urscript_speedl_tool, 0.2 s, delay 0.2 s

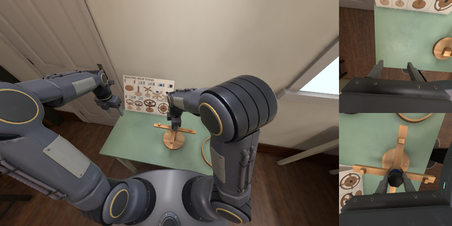R 32 573 355, 0 100 0, 4 0 -100, 39. L -306 503 397, 0 100 0, 98 0 -18, 67. Base. Camera 764, 0 79 62, 100 0 0

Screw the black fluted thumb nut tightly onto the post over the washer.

speedl(in_tool([0.000, 0.000, 0.000, 0.00, 0.00, 1.54]), a=5) # right
rq_move(138) # right
speedl(in_tool([0.000, 0.000, 0.000, 0.00, 0.00, 0.00]), a=5) # left
rq_move(99) # left
set_base([0.000, 0.000, 0.00])
